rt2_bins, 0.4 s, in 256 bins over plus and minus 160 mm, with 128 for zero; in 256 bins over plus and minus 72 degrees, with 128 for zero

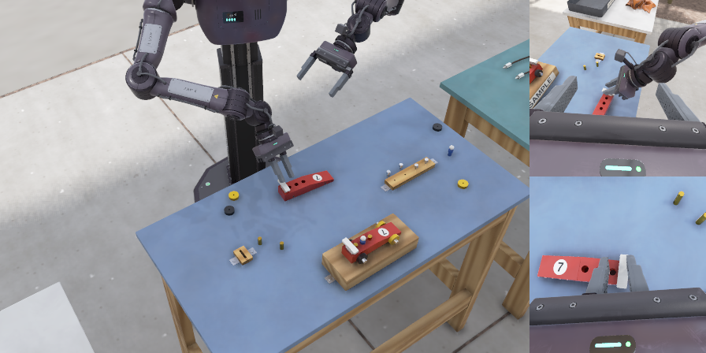R 559 58 86, 59 30 -75, 47 -88 2, 24. L 440 169 330, 54 -70 -45, -79 -61 0, 110. Base. Camera 1763 -165 1396, -68 9 -73, 16 99 -3

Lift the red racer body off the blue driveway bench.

0 126 139 130 124 130 155 107 128 128 128 128 128 128 0 128 128 128
